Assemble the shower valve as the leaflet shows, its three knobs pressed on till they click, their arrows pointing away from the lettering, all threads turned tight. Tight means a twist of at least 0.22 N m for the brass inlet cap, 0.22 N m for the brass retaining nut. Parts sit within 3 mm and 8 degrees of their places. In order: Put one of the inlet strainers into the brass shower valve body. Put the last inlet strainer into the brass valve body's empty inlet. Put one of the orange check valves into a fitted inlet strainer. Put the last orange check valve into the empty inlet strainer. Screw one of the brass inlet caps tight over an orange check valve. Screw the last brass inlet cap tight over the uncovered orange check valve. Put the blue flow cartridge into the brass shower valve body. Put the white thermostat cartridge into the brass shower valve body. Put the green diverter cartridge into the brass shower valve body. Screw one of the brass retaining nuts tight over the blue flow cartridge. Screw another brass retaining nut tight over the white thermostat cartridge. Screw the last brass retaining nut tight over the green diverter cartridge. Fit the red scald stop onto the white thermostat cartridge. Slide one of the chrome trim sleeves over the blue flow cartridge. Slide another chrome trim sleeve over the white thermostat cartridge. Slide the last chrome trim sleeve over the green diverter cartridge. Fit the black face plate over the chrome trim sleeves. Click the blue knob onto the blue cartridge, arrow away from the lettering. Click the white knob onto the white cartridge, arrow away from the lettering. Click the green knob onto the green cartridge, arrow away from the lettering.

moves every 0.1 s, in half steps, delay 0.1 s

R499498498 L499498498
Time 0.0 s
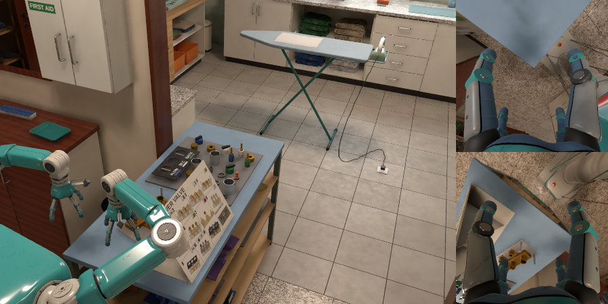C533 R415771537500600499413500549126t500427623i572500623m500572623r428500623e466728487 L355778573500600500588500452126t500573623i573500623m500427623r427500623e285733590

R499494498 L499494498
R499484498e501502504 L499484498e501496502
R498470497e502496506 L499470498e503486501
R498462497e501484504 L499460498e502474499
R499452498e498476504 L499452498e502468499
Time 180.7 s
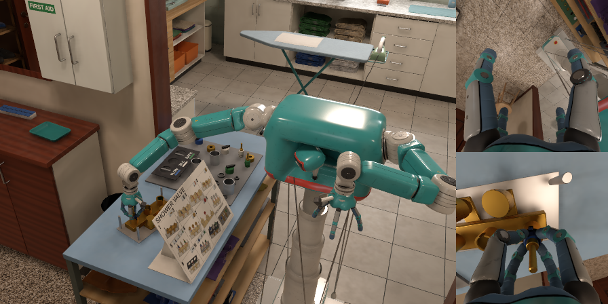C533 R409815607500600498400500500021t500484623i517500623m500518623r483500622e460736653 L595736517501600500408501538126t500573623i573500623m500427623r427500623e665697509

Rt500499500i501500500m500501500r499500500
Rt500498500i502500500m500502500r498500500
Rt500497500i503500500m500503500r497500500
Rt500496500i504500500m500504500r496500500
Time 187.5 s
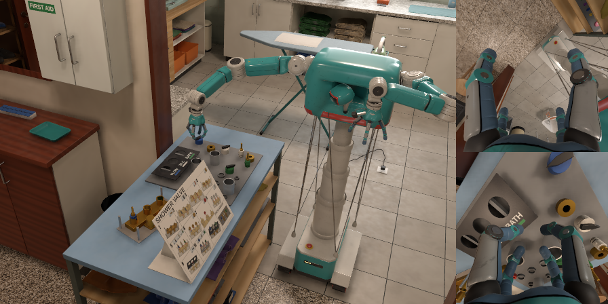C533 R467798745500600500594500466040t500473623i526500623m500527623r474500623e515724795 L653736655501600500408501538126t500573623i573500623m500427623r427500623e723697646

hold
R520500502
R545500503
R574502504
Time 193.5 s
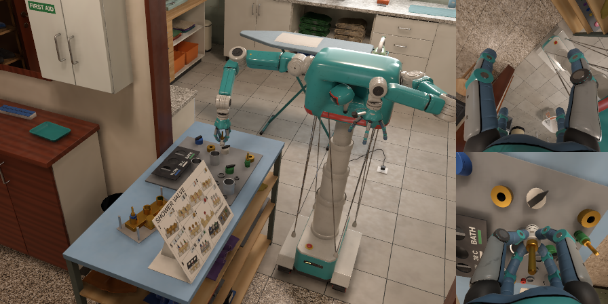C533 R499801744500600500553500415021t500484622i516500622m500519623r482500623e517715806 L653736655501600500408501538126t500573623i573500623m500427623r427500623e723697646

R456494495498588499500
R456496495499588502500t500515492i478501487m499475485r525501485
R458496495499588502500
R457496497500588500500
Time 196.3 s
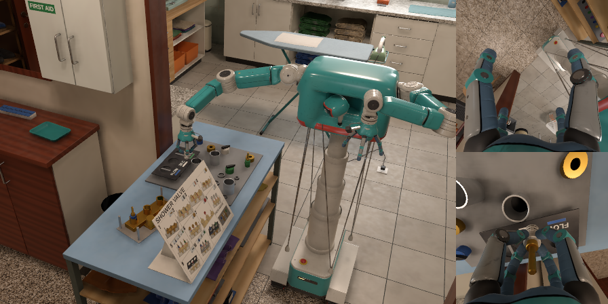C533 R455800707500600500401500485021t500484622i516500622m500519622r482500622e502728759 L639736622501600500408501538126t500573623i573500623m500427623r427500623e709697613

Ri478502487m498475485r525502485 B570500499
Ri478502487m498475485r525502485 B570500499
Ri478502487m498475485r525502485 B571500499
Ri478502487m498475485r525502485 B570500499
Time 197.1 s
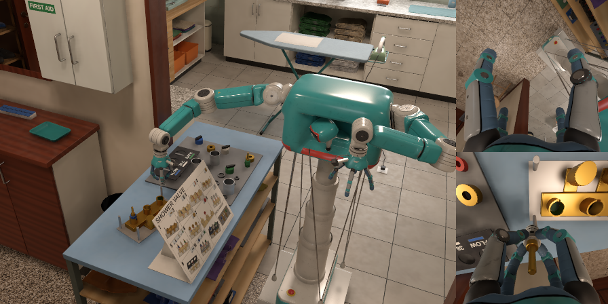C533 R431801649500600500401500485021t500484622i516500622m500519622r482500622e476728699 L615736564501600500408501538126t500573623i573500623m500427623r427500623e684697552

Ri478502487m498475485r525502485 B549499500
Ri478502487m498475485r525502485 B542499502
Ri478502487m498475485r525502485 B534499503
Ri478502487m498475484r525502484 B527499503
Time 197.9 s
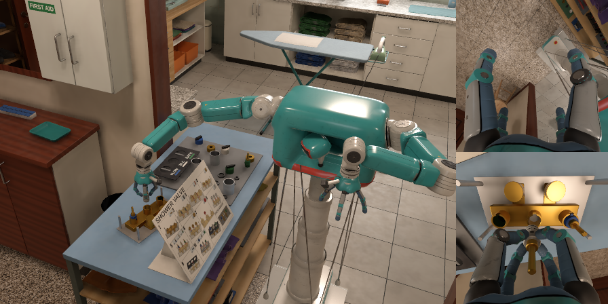C533 R420801624500600500401500485021t500484622i516500622m500518622r482500622e467728677 L604736538501600500408501539126t500573623i573500623m500427623r427500623e674697530

Ri478502487m497475485r525502484
Ri478502487m497475485r525502484
Ri478502487m497475485r525502484
Ri478502487m497475485r525502484
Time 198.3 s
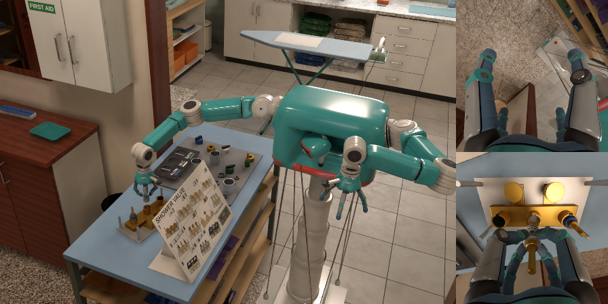C533 R420801625500600500401500485021t500484622i516500622m500518622r482500622e467728677 L604736539501600500408501538126t500573623i573500623m500427623r427500623e674697530

Ri478502487m497475485r525502484
Ri478502487m497475485r525502484
Ri478502487m497475485r525502484
Ri478502487m497475485r525502484
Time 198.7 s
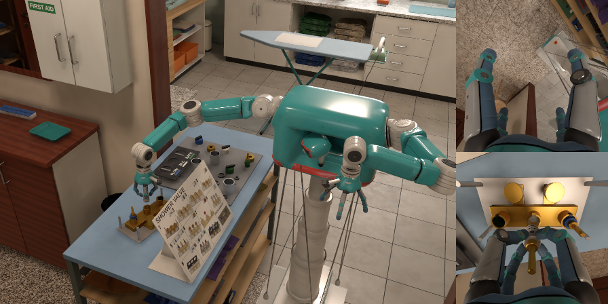C533 R420800625500600500401500485021t500484622i516500622m500518622r482500622e467728677 L604736539501600500408501538126t500573623i573500623m500427623r427500623e674697531

R501500498i478502487m497475485r525502484
R502508494501500498500i478502487m497475485r525502484
R502514492501500496500i478502487m497475485r525502484
R501516496i478502487m497475485r525502484
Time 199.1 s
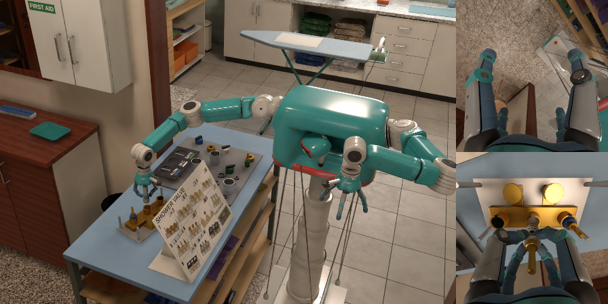C533 R420801624501600500401501485021t500484622i516500622m500518622r482500622e467729676 L604736539501600500408501538126t500573623i573500623m500427623r427500623e674697531

R500516500i478502487m497475485r525502484
R501518502t499514493i478502487m497475485r525502484
R501518502i478502487m497475485r525502484
R502520501i478502487m497475484r525502484
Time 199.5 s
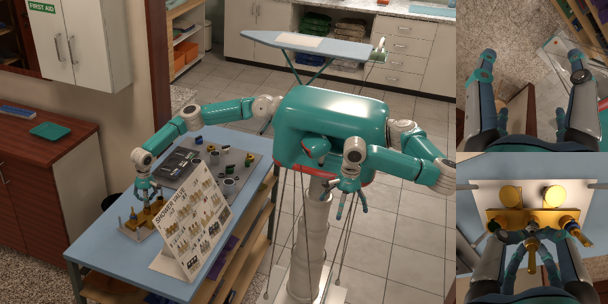C533 R421806623502600500401502485021t500484622i516500622m500518622r482500622e468733674 L604736539501600500408501538126t500573623i573500623m500427623r427500623e674697531

R502522501t499515492i478502487m497475485r525502484
R499524502t499515492i478502487m497475485r525502484
R499524502t499515492i478502487m497475485r525502484
R502524501t499515492i478502487m497475485r525502484
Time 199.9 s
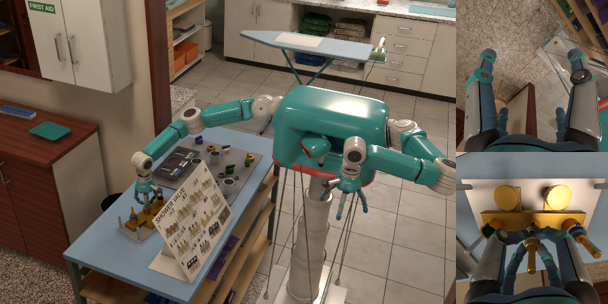C533 R421812623502600500401502485021t500484622i516500622m500518622r482500622e468736672 L604736539501600500408501538126t500573623i573500623m500427623r427500623e674697531

R502516501t499515492i478502487m497475485r525502484
R501506502t499515492i478502487m497475485r525502484
Rt499515492i478502487m497475485r525502484
Rt499515492i478502487m497475485r525502484
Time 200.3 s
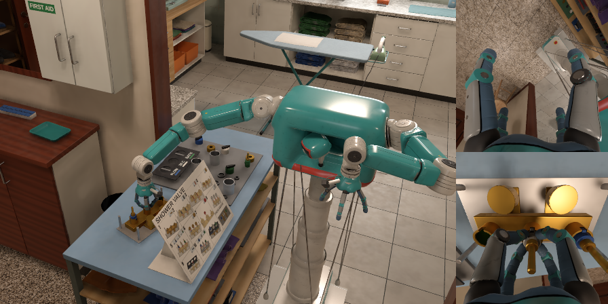C533 R421815623502600500401502485021t500484622i516500622m500518622r482500622e469737671 L604736539501600500408501538126t500573623i573500623m500427623r427500623e674697531

Rt499515492i478502487m497475485r525502484
Rt500508497i488501495m498487494r514501494
Rt500501500i499500500m500499500r501500500
Rt500499500i501500500m500501500r499500500
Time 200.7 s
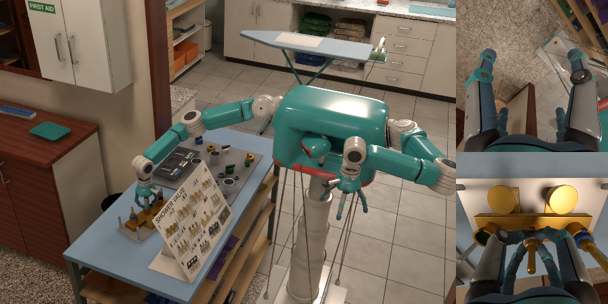C533 R421815623501600500401501485022t500484623i516500623m500519622r482500623e469737671 L604736539501600500408501538126t500573623i573500623m500427623r427500623e674697531

Rt500497500i502500500m500502500r498500500
R500500500t500496499i503500499m500503499r497500499
Rt500495500i506500500m500505500r496500500
Rt500496500i507500500m500506500r496500500
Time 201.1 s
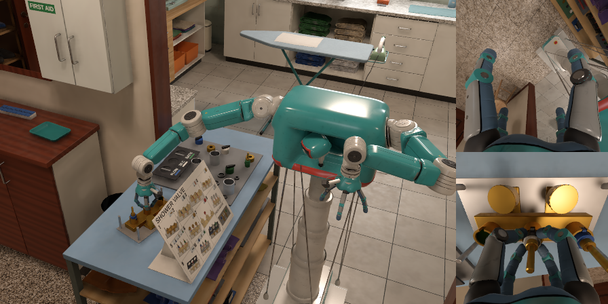C533 R421815623502600500401502485028t500480623i519500622m500522622r479500623e469738671 L604736539501600500408501538126t500573623i573500623m500427623r427500623e674697531

Rt500497500i507500501m500502501r498500500
R500488500500508500500t500496500i505500501m500502501r497500500
R502472501500522500500
R501448502499540502500i501500500
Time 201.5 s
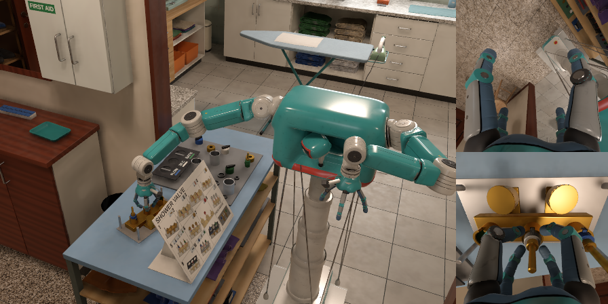C533 R421814623502600500401502490037t500475623i526500623m500526623r475500623e469736672 L604736539501600500408501538126t500573623i573500623m500427623r427500623e674697531

R499428502499558502500
R499426502499560502500
R502442501499548502500
R502466501500530500500
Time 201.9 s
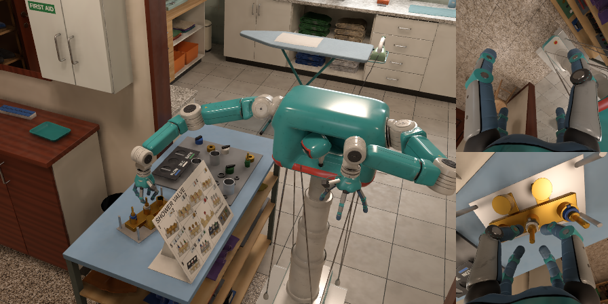C533 R421800623500600500404500528039t500474623i526500623m500526623r474500623e467729676 L604736539501600500408501538126t500573623i573500623m500427623r427500623e674697531

R499484502
R499494502500502500500
hold
hold
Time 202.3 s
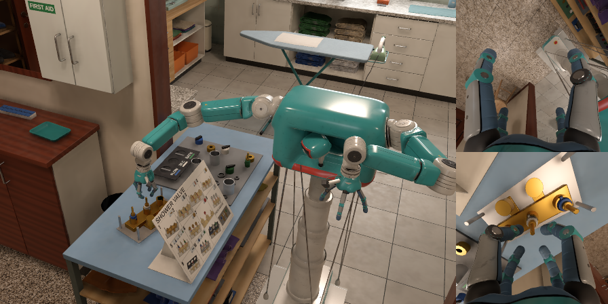C533 R421797623500600500407500537039t500474623i526500623m500526623r474500623e467728677 L604736539501600500408501538126t500573623i573500623m500427623r427500623e674697531

B498500500
B492500500
B484500500
B476500500
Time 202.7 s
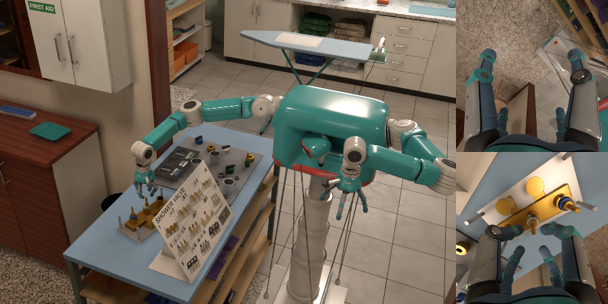C533 R421798625500600500407500537039t500474623i526500623m500526623r474500623e468728680 L605736541501600500408501538126t500573623i573500623m500427623r427500623e675697534

B467500501
B459500502
B453500502
B446499502
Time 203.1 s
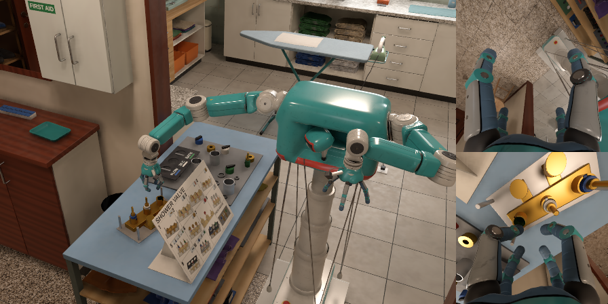C533 R427798640500600500407500537039t500474623i526500623m500526623r474500623e475728696 L611736556501600500408501539126t500573623i573500623m500427623r427500623e682697549

B441499503
B436499502
B432499501
B431500501
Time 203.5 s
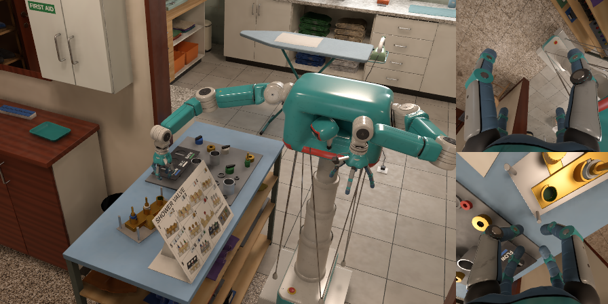C533 R436798660500600500407500537039t500474623i526500623m500526623r474500623e483728714 L620736576501600500408501538126t500573623i573500623m500427623r427500623e690697568

B430500500
B429500501
B430500501
B433500501
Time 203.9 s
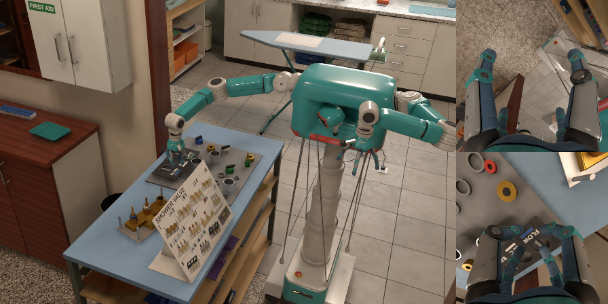C533 R448798688500600500407500537039t500474623i526500623m500526623r474500623e494728742 L632736604501600500408501538126t500573623i573500623m500427623r427500623e702697596

B437500501
B441500501
B446500501
B453500501
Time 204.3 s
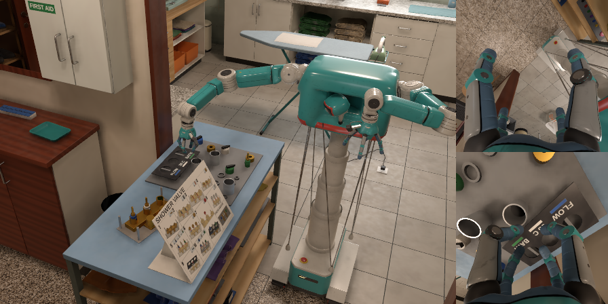C533 R460797716500600500407500537039t500474623i526500623m500526623r474500623e507728772 L644736633501600500408501538126t500573623i573500623m500427623r427500623e715697627

B460499501
B467499501
B475500499
B484500499
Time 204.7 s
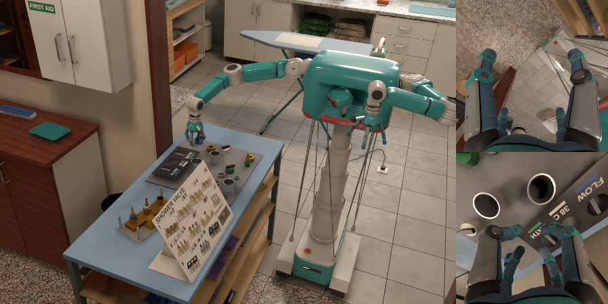C533 R466797730500600500407500536039t500474623i526500623m500526623r474500623e512728783 L650736647500600500407501538126t500573623i573500623m500427623r427500623e720697638

hold
hold
hold
hold
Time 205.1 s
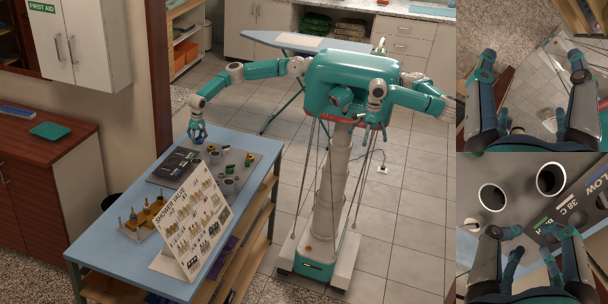C533 R467798733500600500407500536039t500474623i526500623m500526623r474500623e514728787 L652736650501600500407501538126t500573623i573500623m500427623r427500623e722697642

hold
hold
hold
hold
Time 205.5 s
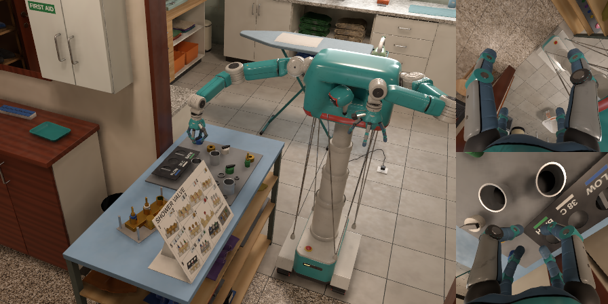C533 R467797733500600500407500536039t500474623i526500623m500526623r474500623e513728787 L652736650501600500407501538126t500573623i573500623m500427623r427500623e722697642

hold
hold
R523500499 B500500500
R552502493
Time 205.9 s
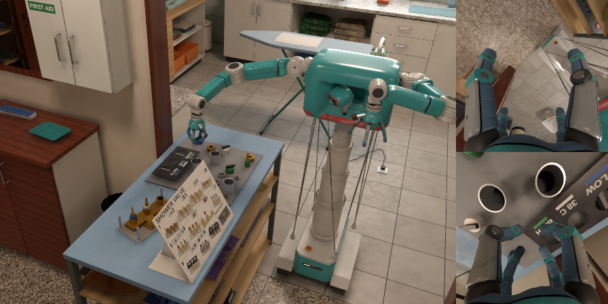C533 R467797733500600500407500536039t500474623i526500623m500526623r474500623e513728787 L652736650501600500407501538126t500573623i573500623m500427623r427500623e721697642

R585502491
R609504486
R624508485
R627508483
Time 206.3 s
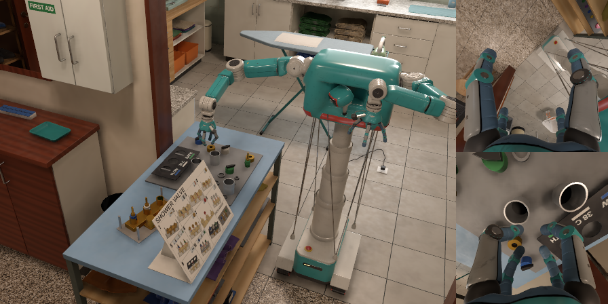C533 R488799731500600500407500536039t500474623i526500623m500526623r474500623e515725796 L652736650501600500407501538126t500573623i573500623m500427623r427500623e721697642

R629508484
R628508486
R628508486
R620508485
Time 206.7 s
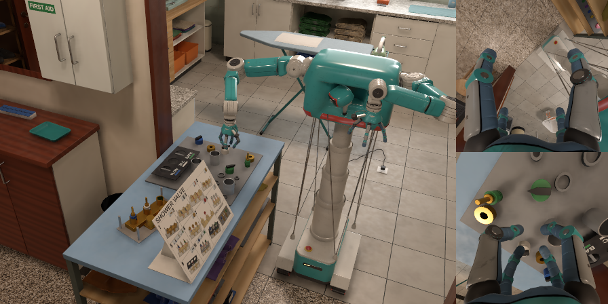C533 R516801728500600500407500536039t500474623i526500623m500526623r474500623e516729797 L652736650501600500407501538126t500573623i573500623m500427623r427500623e721697642

R592504489
R561502494
R530500497
hold
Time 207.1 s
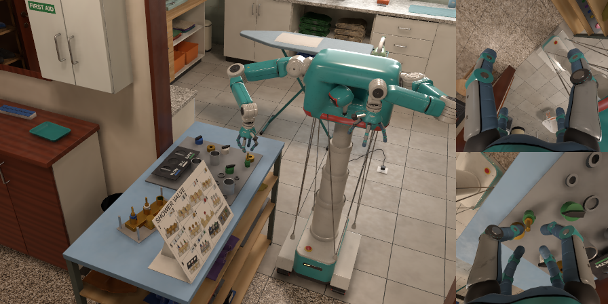C533 R532802725500600500407500536039t500474623i526500623m500526623r474500623e516734794 L652736650501600500407501538126t500573623i573500623m500427623r427500623e721697642

hold
hold
R499520502
R500546500
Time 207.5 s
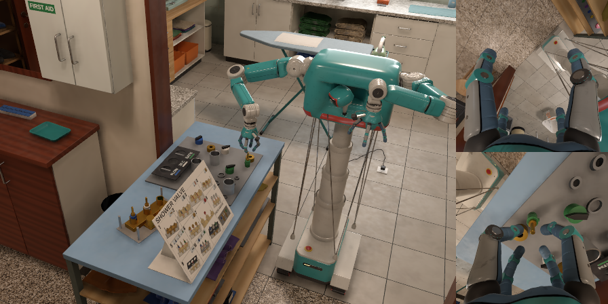C533 R533803725500600500407500536039t500474623i526500623m500526623r474500623e517736794 L652736650501600500407501538126t500573623i573500623m500427623r427500623e722697642

R500564500
R499566502
R501556503
R501538503
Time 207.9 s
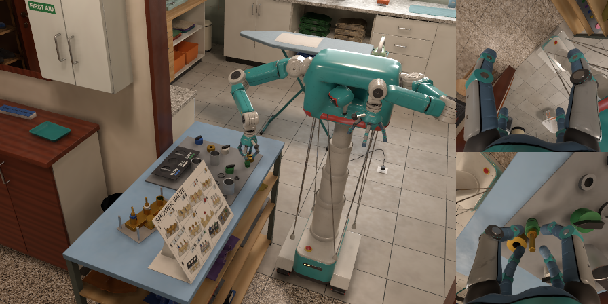C533 R533815725501600500407500536039t500474623i526500623m500526623r474500623e519742793 L652736650501600500407501538126t500573623i573500623m500427623r427500623e722697642

R500518500
hold
R500498500
Rt500504500i497500500m500496500r503500500
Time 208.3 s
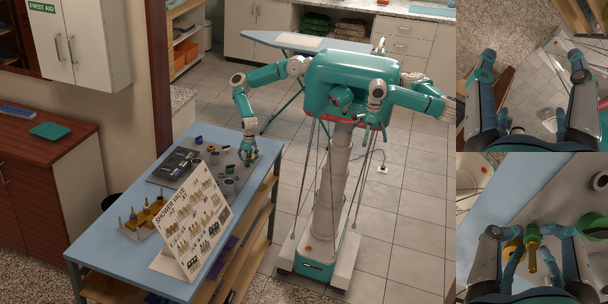C533 R533821725500600500407500536039t500474623i526500623m500526623r474500623e521745793 L652736650501600500407501538126t500573623i573500623m500427623r427500623e721697642

Ri496500500m500495500r504500500
Rt500504500i496500500m500495500r504500500
Rt500504500i496500500m500495500r504500500
Rt500504500i496500500m500495500r504500500
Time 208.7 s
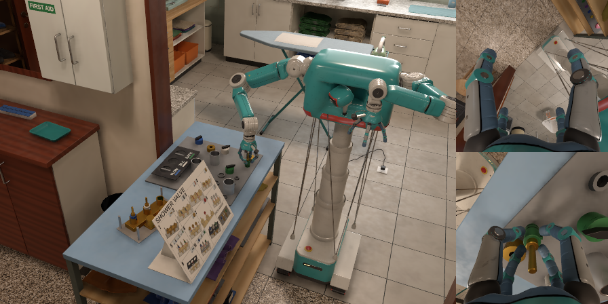C533 R533821725500600500407500536031t500478623i523500623m500522623r477500623e521745793 L652736650501600500407501538126t500573623i573500623m500427623r427500623e721697642

Rt500504500i496500500m500494499r504500500
Rt500504500i496500500m500494499r504500500
Rt500499500i498500500m500499500r504500500
Ri501500500r505500500
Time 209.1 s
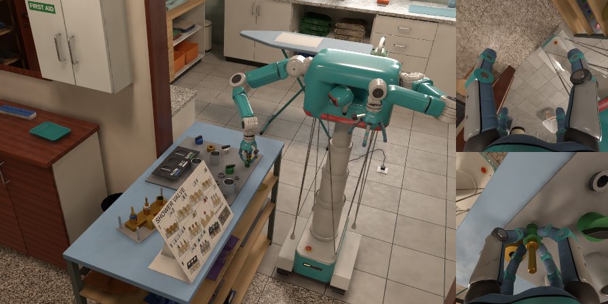C533 R533821725500600500407500536024t500481624i520500623m500518624r481500623e521745793 L652736650501600500407501538126t500573623i573500623m500427623r427500623e721697642

Rt500506498i493500498m500492497r505500498
Rt500513494i483500492m500482491r515500492
Rt500515494i480500490m500480489r518500490
hold
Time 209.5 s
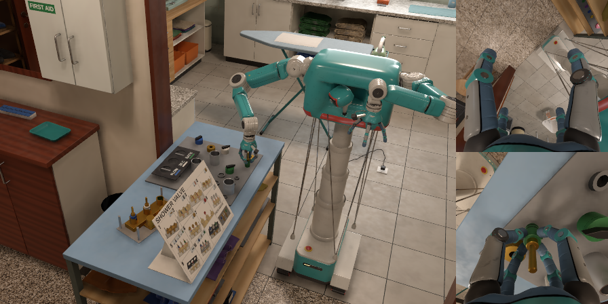C533 R533821725500600500407500536022t500482623i519500623m500517623r484500623e521745793 L652736650501600500407501538126t500573623i573500623m500427623r427500623e721697642

Rt500513494r516500491
hold
hold
R501476503e491482501
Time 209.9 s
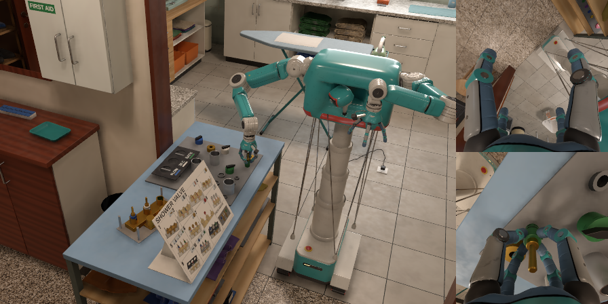C533 R533821725500600500407500536021t500482623i519500623m500517623r484500622e521745793 L652736650501600500407501538126t500573623i573500623m500427623r427500623e721697642

R499450502
R496424501499496502500
R487414500499488502500
R459434504500462500500
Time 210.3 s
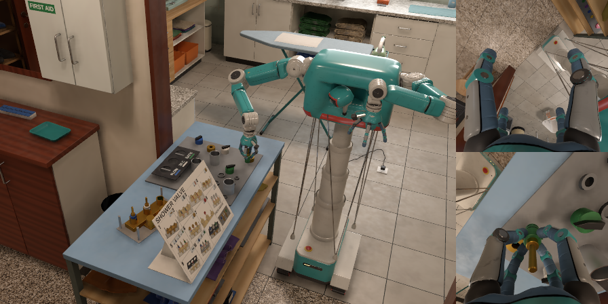C533 R533809725499600500406500534021t500482623i519500623m500517623r484500622e517736794 L652736650501600500407501538126t500573623i573500623m500427623r427500623e721697642

R429464505501434498500
R410482505501418498500t500514492i480500489m500481489r516500491
R408490507502414501500t500516491i478500487m500478487r519500489
R408494507501414503500t500518491i475500486m500476486r521500488
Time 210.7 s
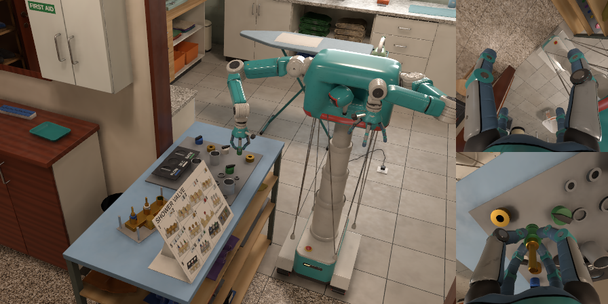C533 R520802726500600500400500494021t500482623i519500623m500516623r484500622e515727795 L652736650501600500407501538126t500573623i573500623m500427623r427500623e721697642

R410494507500414500500t500518490i474500485m500475485r522500487
R408492507500414500500
R408494507502414501500
R410494507502414501500
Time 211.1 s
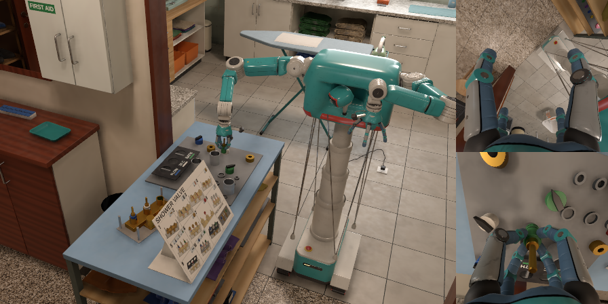C533 R499801727500600500423500436021t500482623i519500623m500516623r484500622e514723794 L652736650501600500407501538126t500573623i573500623m500427623r427500623e722697642

R412494508500414500500
R413492508499416502500
R420494506499422502500
R437494506502438501500
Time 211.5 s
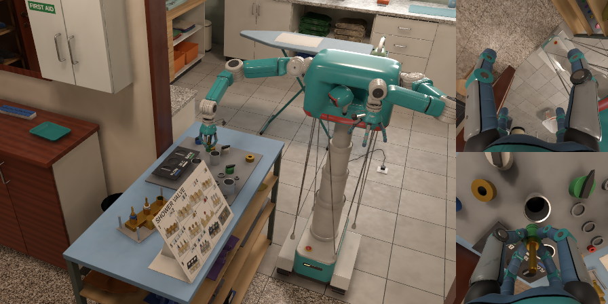C533 R477801728500600499483499401021t500482623i519500623m500516623r484500622e513726787 L652736650500600500407501538126t500573623i573500623m500427623r427500623e722697642

R459496504502458501500
R480496502499478502500
hold
hold
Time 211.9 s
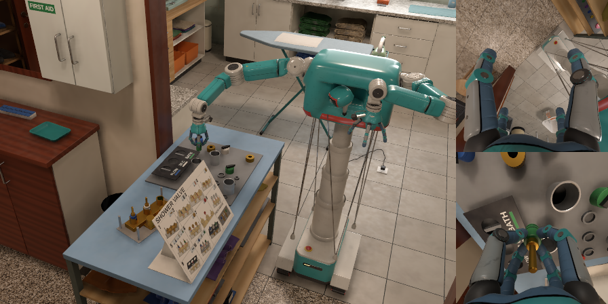C533 R470800728500600500509500400021t500482623i519500623m500516623r484500622e513727784 L652736650501600500407501538126t500573623i573500623m500427623r427500623e722697642

hold
hold
B505500500
B514500500
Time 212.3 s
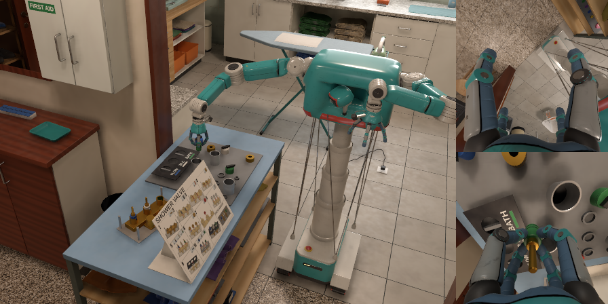C533 R470800728500600499510499400021t500482623i519500623m500516623r484500622e512727783 L652736650500600500407501538126t500573623i573500623m500427623r427500623e721697641

B524500500
R497500495 B533500500
Rt500519489r521501488 B541500500
B549500500
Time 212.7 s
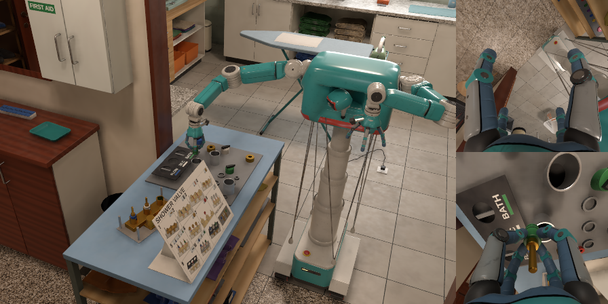C533 R464800715500600499510500400021t500482623i519500623m500516623r484500622e507727770 L646736637500600500407501538126t500573623i573500623m500427623r427500623e716697628

B556500500
B562500499
B565500499
B567500499
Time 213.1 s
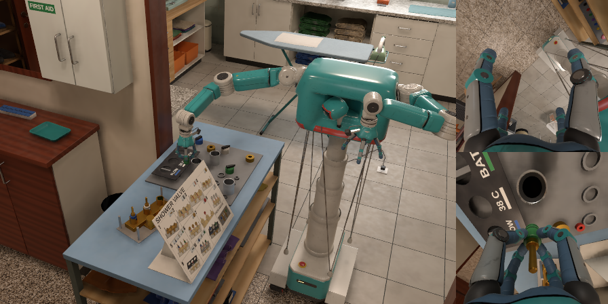C533 R454800691500600500510500400020t500482623i519500623m500516623r484500622e497727746 L636736612501600500407501538126t500573623i573500623m500427623r427500623e706697604

B569500499
B568500499
B565500499
B561500499
